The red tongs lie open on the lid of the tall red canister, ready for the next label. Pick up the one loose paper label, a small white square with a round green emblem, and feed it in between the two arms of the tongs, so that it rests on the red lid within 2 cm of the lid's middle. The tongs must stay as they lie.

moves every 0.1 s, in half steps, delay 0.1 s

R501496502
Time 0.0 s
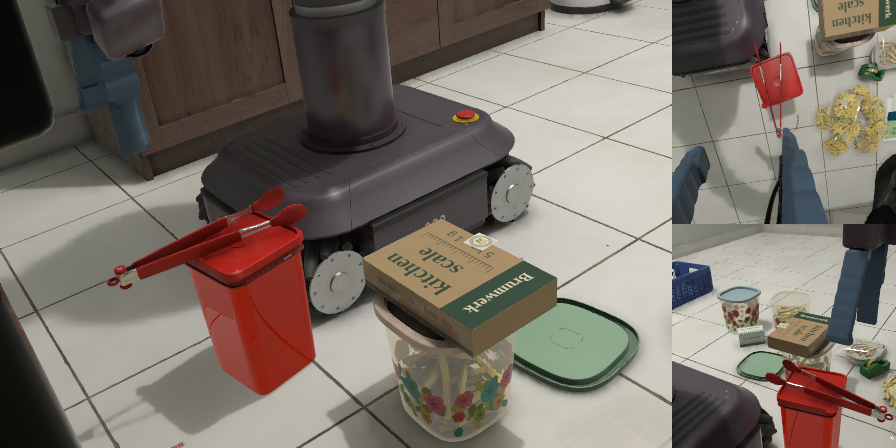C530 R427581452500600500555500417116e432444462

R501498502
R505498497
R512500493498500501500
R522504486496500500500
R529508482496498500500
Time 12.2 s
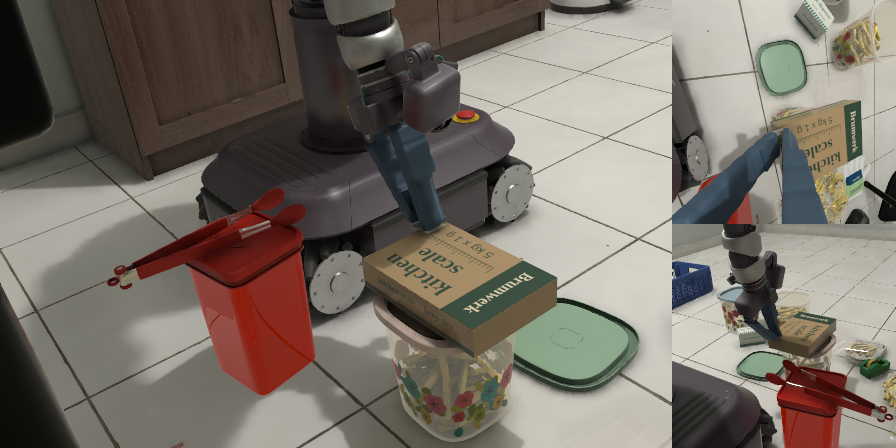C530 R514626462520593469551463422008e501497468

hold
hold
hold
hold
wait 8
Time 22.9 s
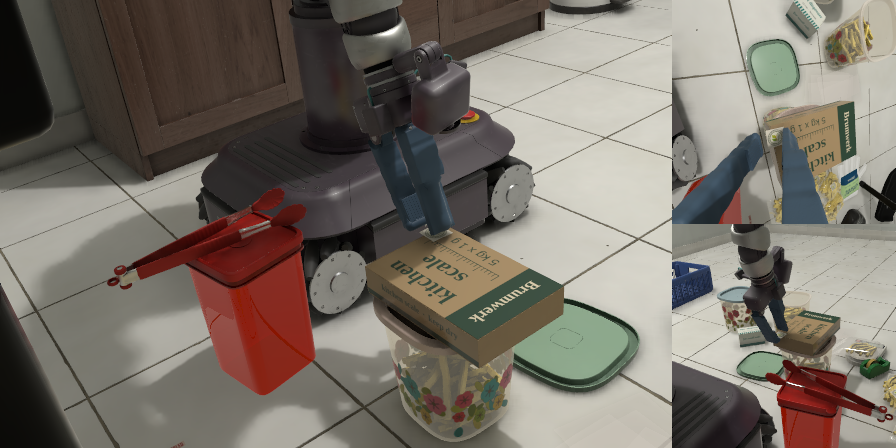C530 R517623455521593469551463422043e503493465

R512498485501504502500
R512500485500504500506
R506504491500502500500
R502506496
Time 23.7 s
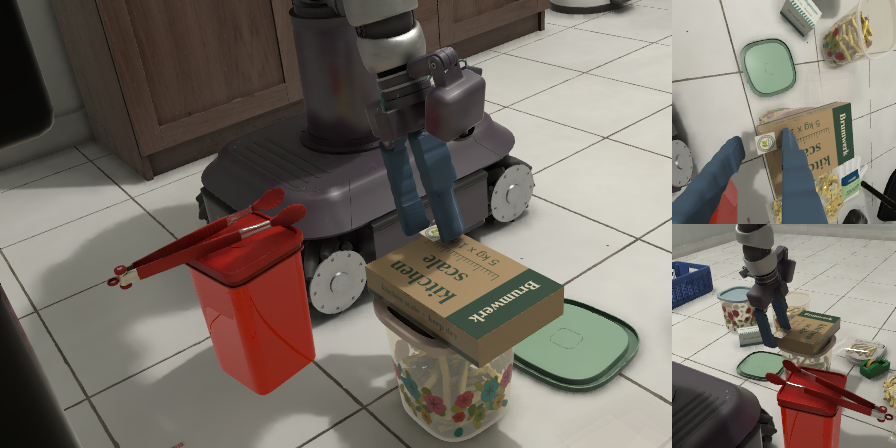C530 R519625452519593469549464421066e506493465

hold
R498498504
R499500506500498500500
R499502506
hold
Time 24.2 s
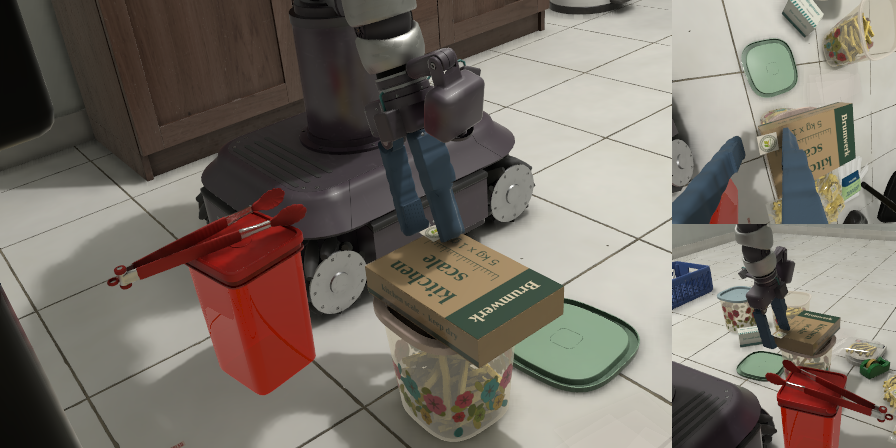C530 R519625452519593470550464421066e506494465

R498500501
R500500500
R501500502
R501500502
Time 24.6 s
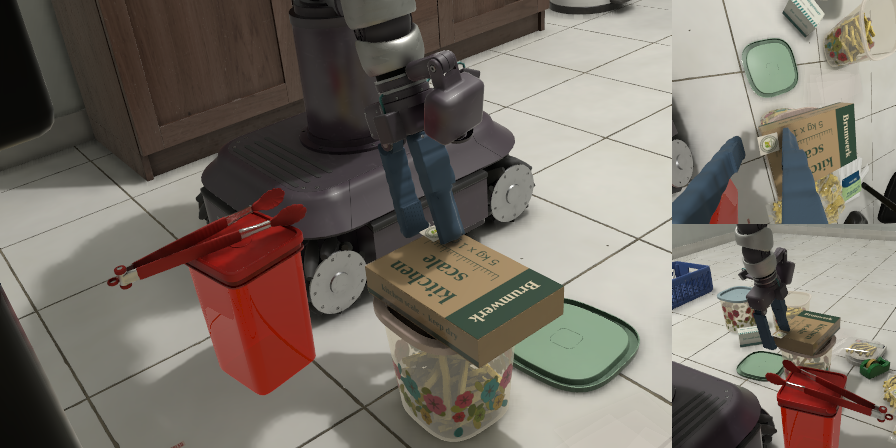C530 R519626452519593470550464421066e506495465

R498502501
R500496500
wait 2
R499498503
hold
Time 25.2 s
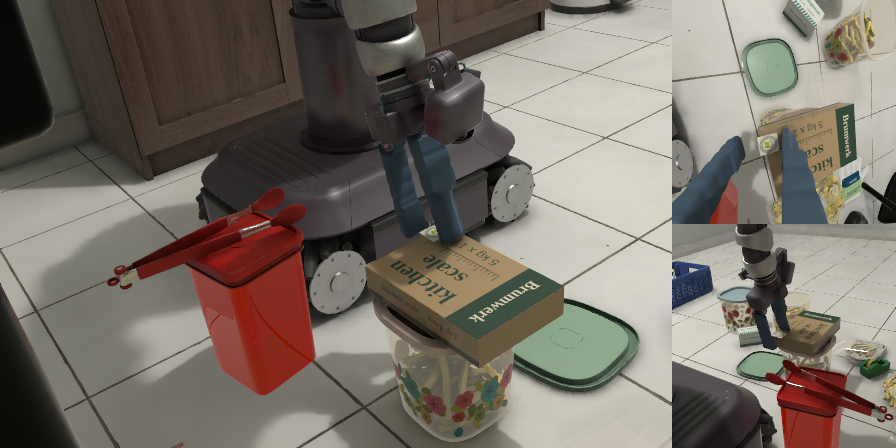C530 R519626452519593470550464421066e506495465

hold
R500498500500500500460
R500498500500500500460
R500496500500500500460
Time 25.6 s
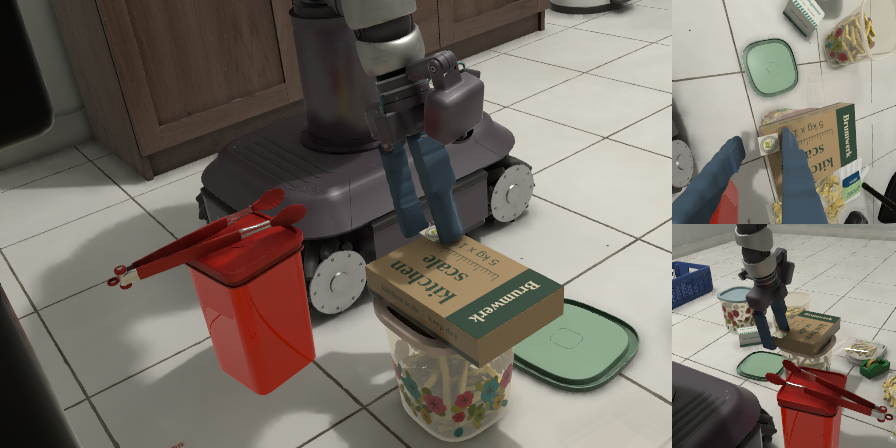C530 R519626453519593470550464421062e506495465

R500496500500500500460
R498498501500500500474
hold
R500496500
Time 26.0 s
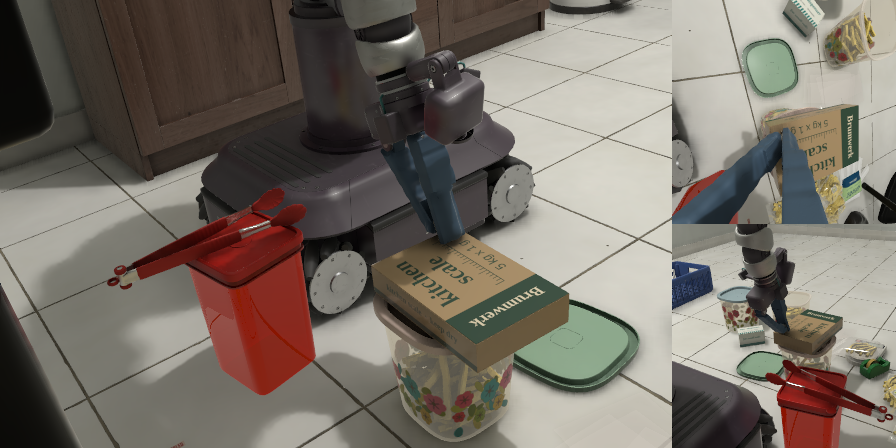C530 R519626452519593470550464421001e506495465

R500490500
R501480502
R501470502
R501464497
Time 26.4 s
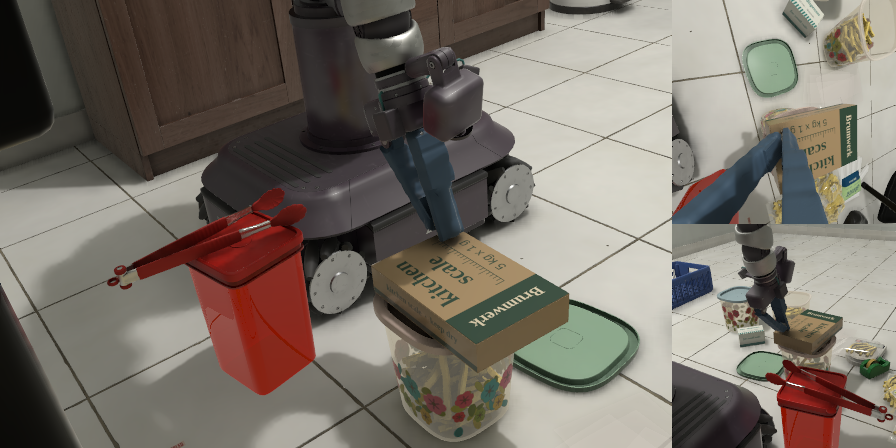C530 R519624453519593470550464421001e506493465

R500464496
R500474500
R501486502
hold
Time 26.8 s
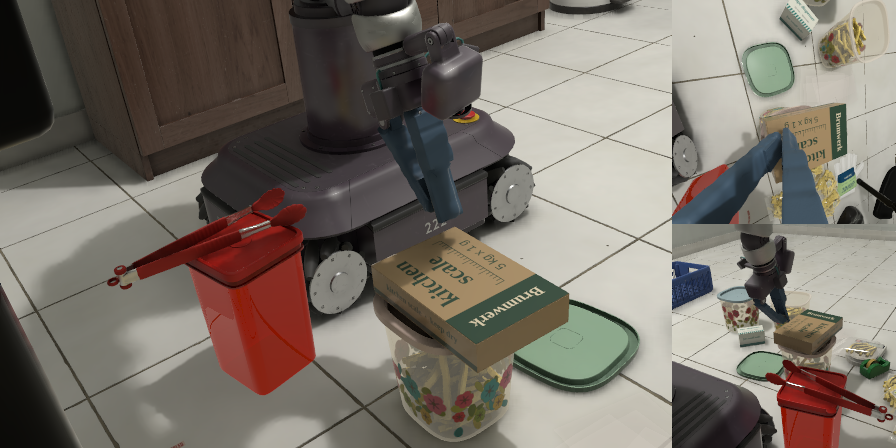C530 R519618453519593470550464421001e506487463

hold
hold
R491488501500496500500
R479476504498488501500
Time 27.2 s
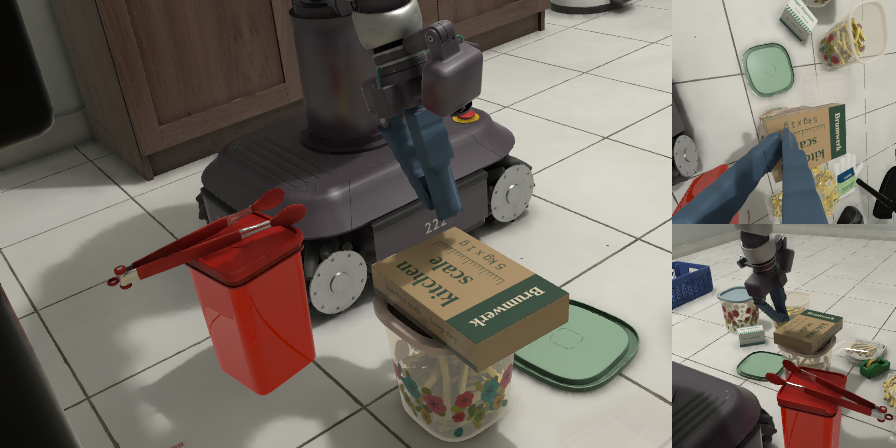C530 R519617453520593470550464421001e506486463

R461460506499480503500
R446452508502474503500
R431458515502468503500
R423468516502464503500
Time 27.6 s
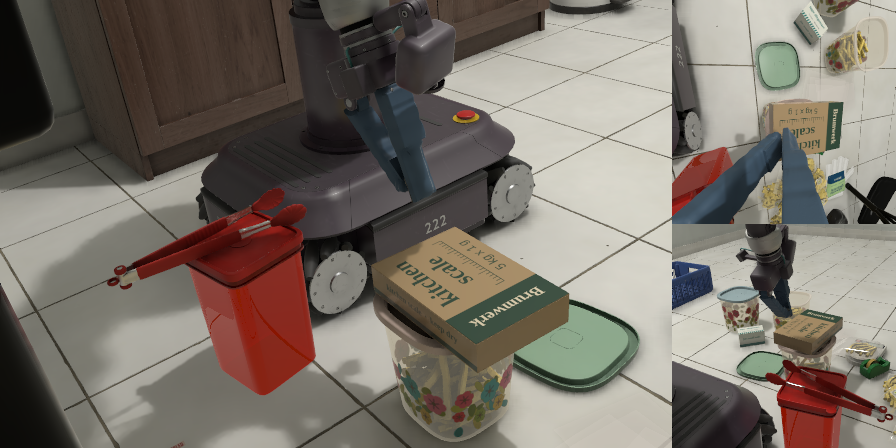C530 R509609454522594473563465431001e494479460

R426480514502458503500
R430488513503454505500
R429492514502452506500
R424496518502450506500
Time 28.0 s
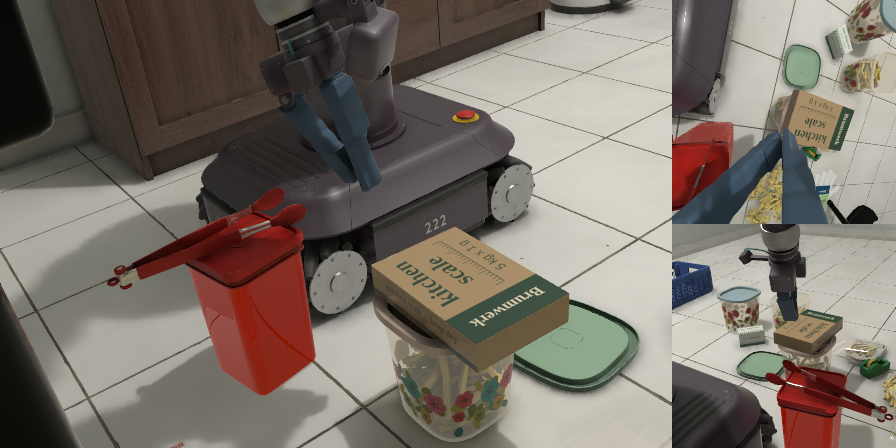C530 R493605457527595482583468455001e470474458

R422498519502450506500
R420498520503452508500
R429498514503458508500
R441498511502462506500
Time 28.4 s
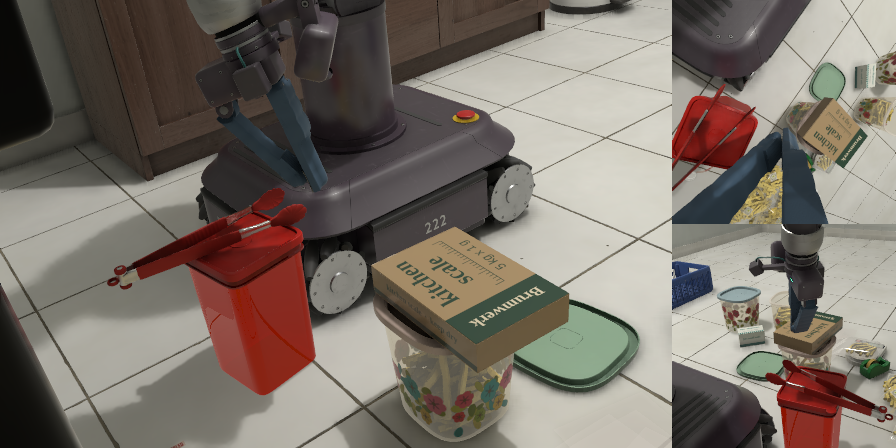C530 R476605461528596493595472488001e451472460

R446500513502464506500
R447502510500468504500
R444502509500468504500
R442504513502470506500
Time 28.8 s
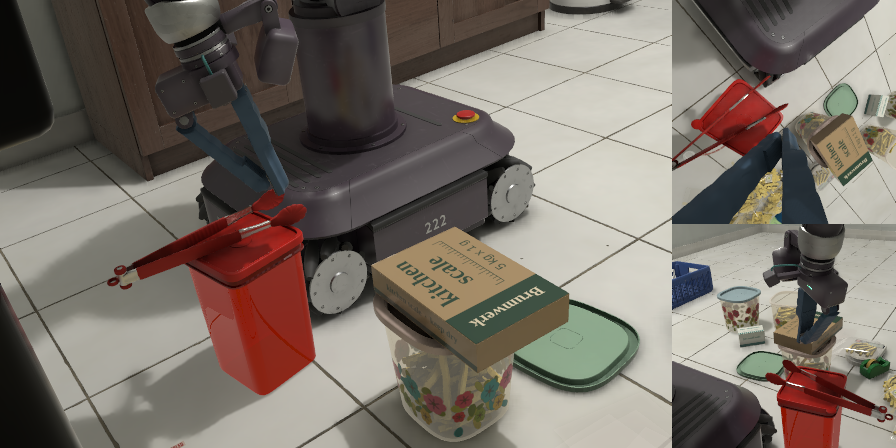C530 R463606463526597500596474513001e441471461

R438508514502468506500
R435510513500468504500
R435510513500468504500
R442510513502470506500
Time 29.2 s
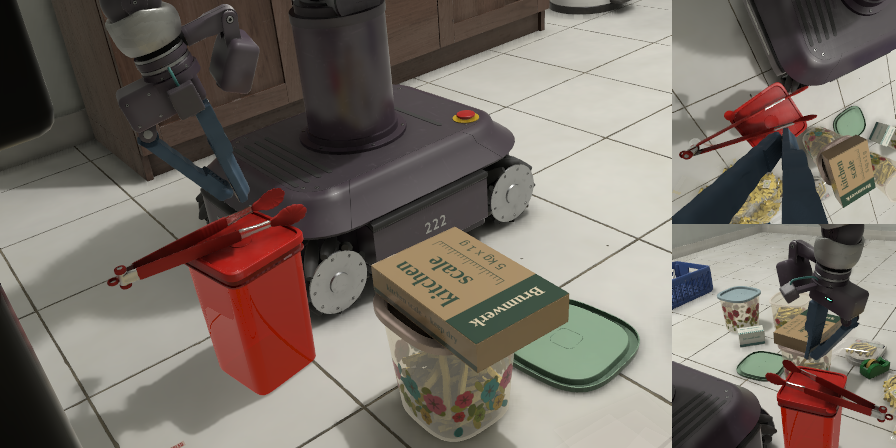C530 R450608466523597507591476534001e433472463

R456508509500476507500
R472504508500484504500
R488502507501490502500
hold
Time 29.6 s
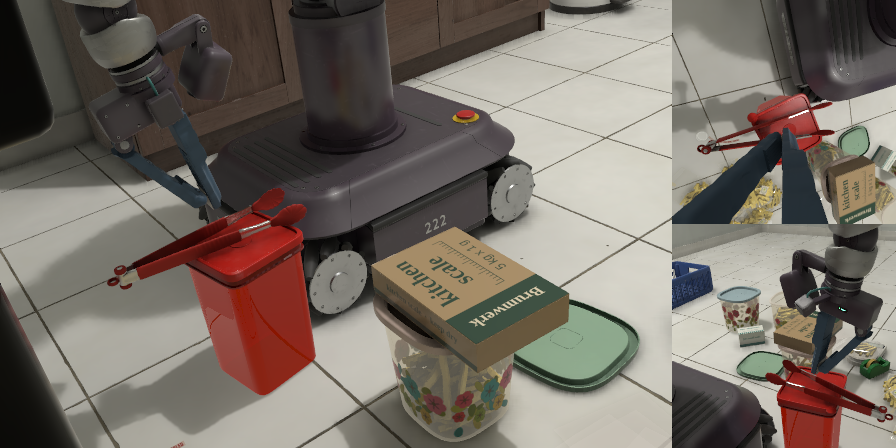C530 R441610467519598510585479548001e430474464

hold
hold
hold
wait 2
R501496502
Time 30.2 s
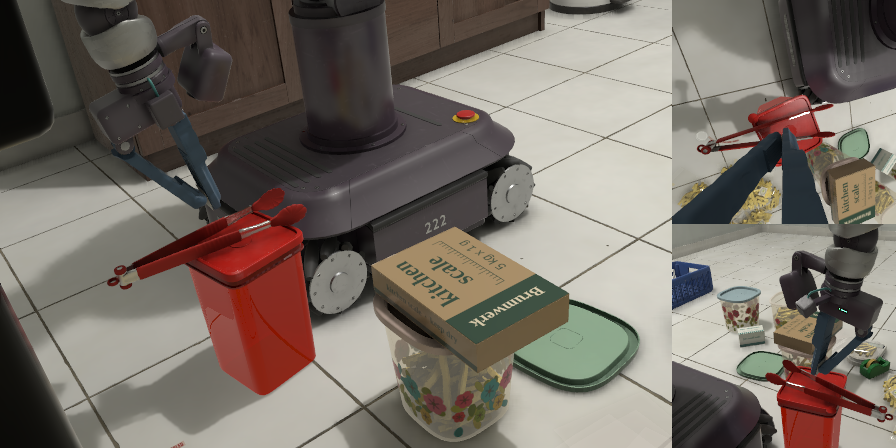C530 R441611468518598511585479549001e430475463

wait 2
R510500505
R523502509
R536506515
R541510516
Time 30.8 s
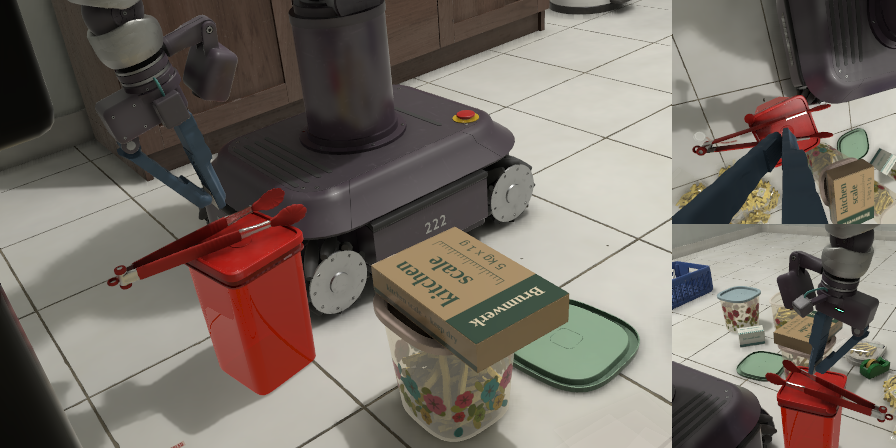C530 R443611468518598511585479549001e431475463

R535518514
R524524508
R512520504497502499500
R503512501
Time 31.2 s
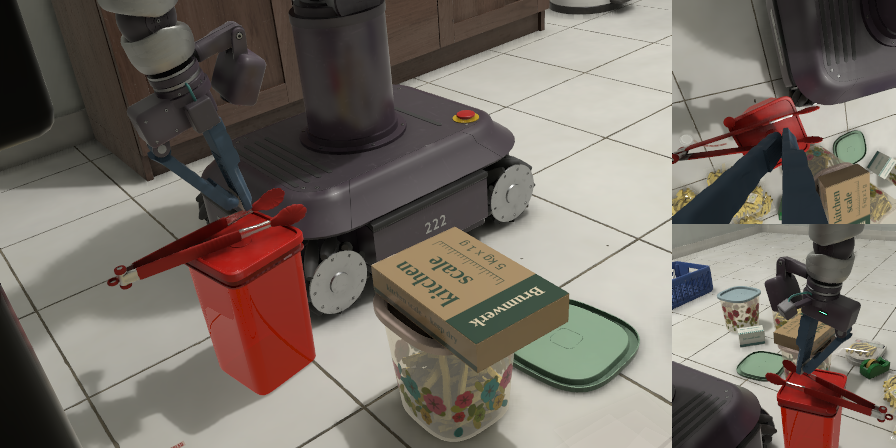C530 R451616472518598511585479549001e436480463

R499504498
R497500499500500500500
hold
hold
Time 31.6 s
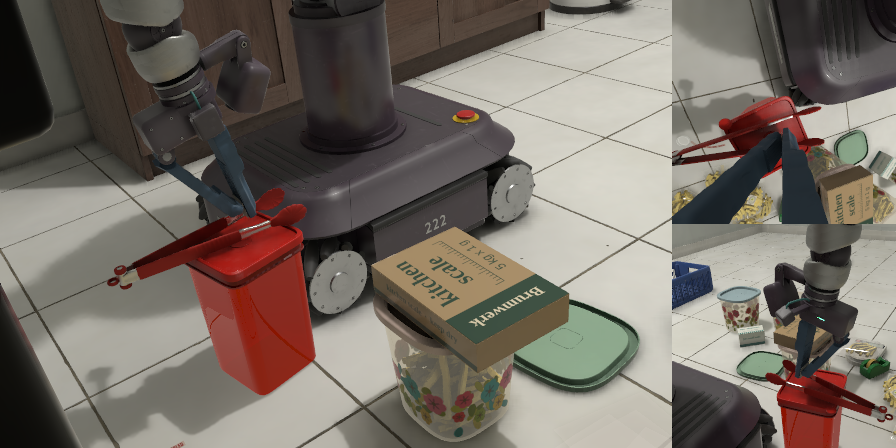C530 R451618472518598510585479548001e436482464

hold
R501500502
R499502503
R499504503
R501504502
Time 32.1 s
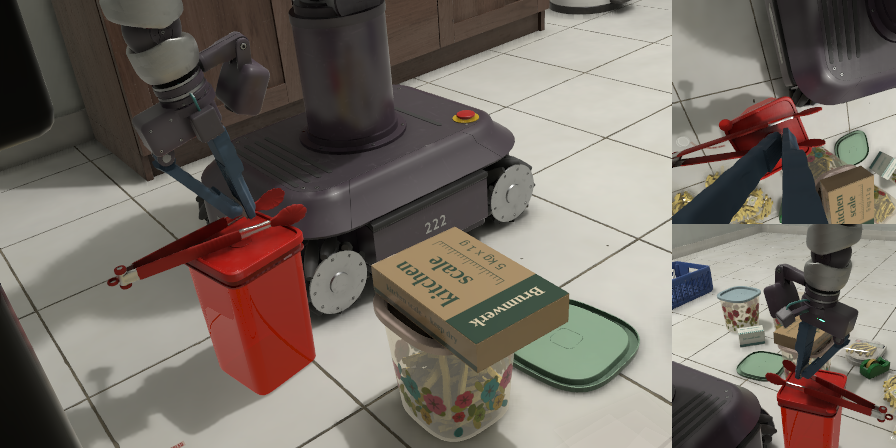C530 R451618472518598510585479548001e436482464

R501506502
R502506503
R502506503
R501506502
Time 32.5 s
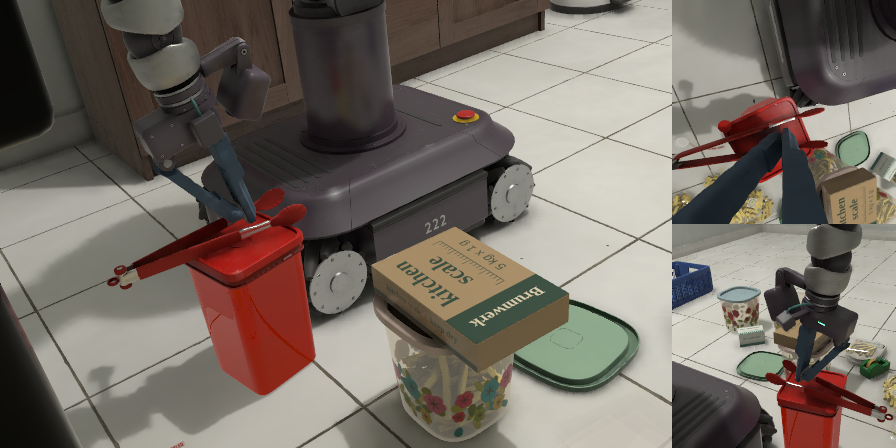C530 R451620472518598510585479548001e436484464

R500506500
R500506500
R498504501
R497504499
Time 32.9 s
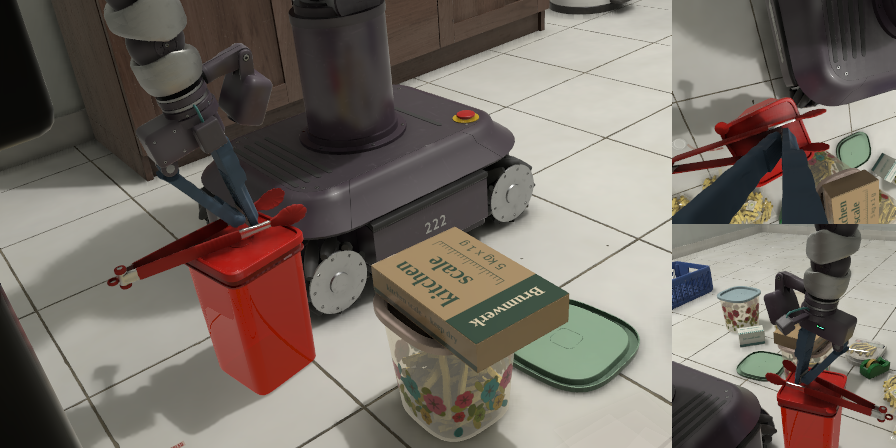C530 R451622472519598511585479548001e437486465

R499504498
R499506498
R499506498e509508499
R500504500e511508498
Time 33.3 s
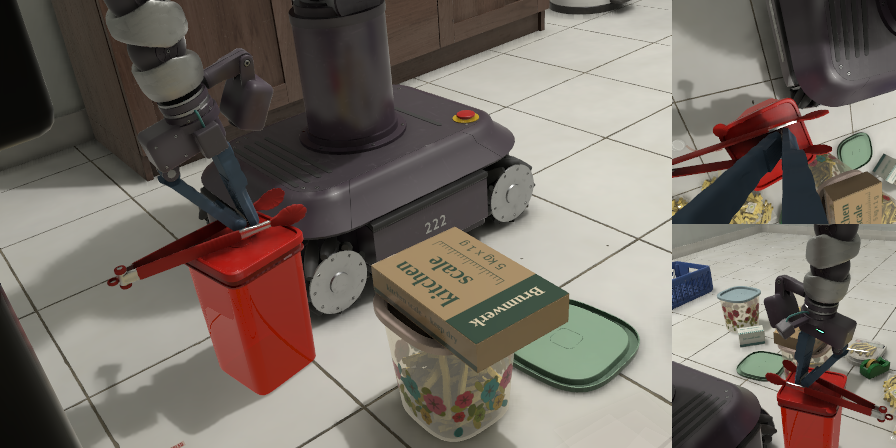C530 R451624472519598511585479548001e437488465

R500502500
hold
hold
hold
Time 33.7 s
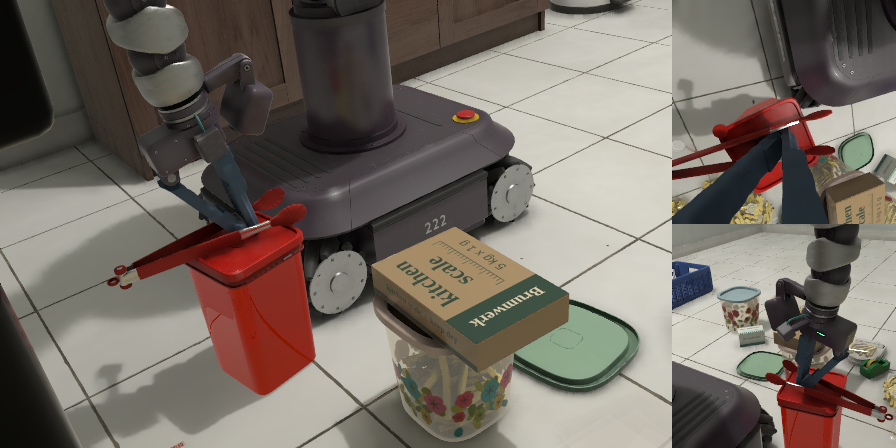C530 R451625472519598510585479548001e438489465

R501496502500500500510
R501496502500500500508
hold
hold
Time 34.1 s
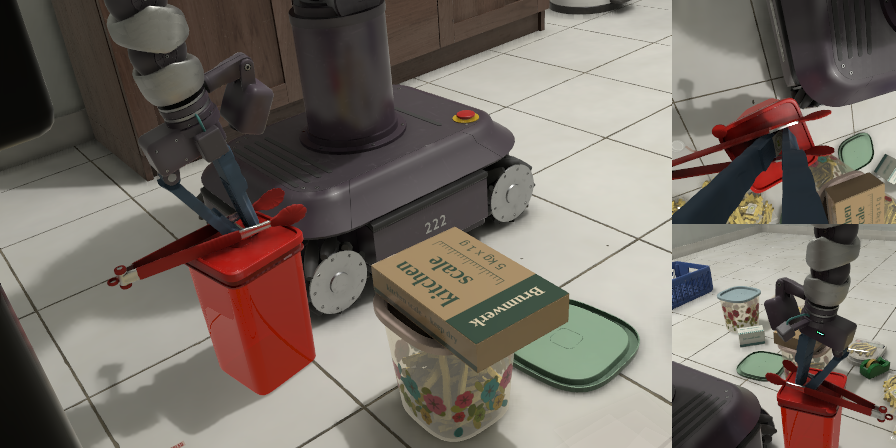C530 R451625472519598510585479548008e438489465

R500496500
R500492500
R500486500
R500482500
